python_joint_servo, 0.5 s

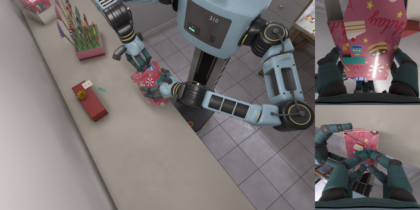R joints 85 49 -66 117 -73 95 -22, 387 -105 1102, -8 29 -95, 3 -95 -30, 2, tips 19 -6 128, 19 13 131, -19 10 131, -19 -10 131. L joints 72 51 -81 121 -71 38 54, 395 -30 1051, 0 -86 -51, 100 0 -1, 111, tips 20 61 131, 19 -67 130, -19 -66 131, -19 61 131. Torso joints 729. Base. Camera 683 261 1680, -31 -30 -90, -67 75 -2
right.servo_j([1.479, 0.852, -1.157, 2.043, -1.282, 1.654, -0.382])
right.gripper.move(0.002)
right.move_thumb(0.019, -0.006, 0.128)
right.move_index(0.019, 0.013, 0.131)
right.move_middle(-0.019, 0.010, 0.131)
right.move_ring(-0.019, -0.010, 0.131)
left.servo_j([1.256, 0.894, -1.408, 2.109, -1.244, 0.667, 0.938])
left.gripper.move(0.111)
left.move_thumb(0.020, 0.061, 0.131)
left.move_index(0.019, -0.067, 0.130)
left.move_middle(-0.019, -0.066, 0.131)
left.move_ring(-0.019, 0.061, 0.131)
torso.move(0.729)
base.move(0.000, 0.000, 0.000)

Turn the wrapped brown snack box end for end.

right.servo_j([1.467, 0.868, -1.159, 2.046, -1.284, 1.652, -0.398])
right.gripper.move(0.029)
right.move_thumb(0.019, -0.029, 0.133)
right.move_index(0.019, 0.018, 0.131)
right.move_middle(-0.019, 0.017, 0.131)
right.move_ring(-0.019, -0.017, 0.131)
left.servo_j([1.251, 0.895, -1.402, 2.111, -1.236, 0.660, 0.926])
left.gripper.move(0.096)
left.move_thumb(0.018, 0.035, 0.134)
left.move_index(0.018, -0.030, 0.136)
left.move_middle(-0.020, -0.029, 0.136)
left.move_ring(-0.020, 0.032, 0.134)
